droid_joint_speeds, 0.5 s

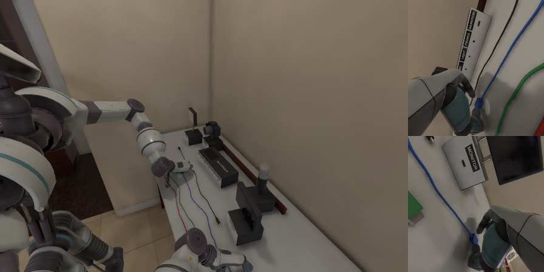R joints 39 61 -62 119 -2 -82 50, 575 -388 13, 11 -59 -80, 99 5 10, 16, tips 24 32 134, 26 84 135, 8 54 93. L joints 75 49 -107 121 8 -103 75, 538 288 14, 5 65 -76, -99 -5 -11, 17, tips 24 -32 134, 25 -84 135, 9 -55 93. Torso joints 557. Base. Camera 362 -608 805, 30 81 -51, 94 -35 -1

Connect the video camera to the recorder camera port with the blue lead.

[-0.02, -0.02, -0.01, -0.05, -0.03, 0.04, 0.01, 0.86, 0.000, 0.000, 0.000, 0.000, 0.000, 0.000, 0.000, 0.000, 0.000, -0.02, -0.01, -0.01, -0.04, -0.02, 0.03, 0.01, 0.86, 0.000, 0.000, 0.000, 0.000, 0.000, 0.000, 0.000, 0.000, 0.000, -0.001, 0.000, 0.000, 0.000]
